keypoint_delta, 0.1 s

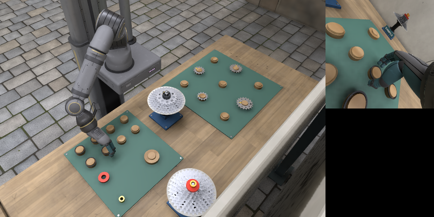R -215 867 523, 1 100 -1, 76 -1 -65, 51, tips 13 7 105, 18 71 106, 3 71 105. Base. Camera 892, 1 77 64, 100 -1 0

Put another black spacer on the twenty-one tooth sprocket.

R500504500503501497496501503t500500500i500500500m500500500 B500500500
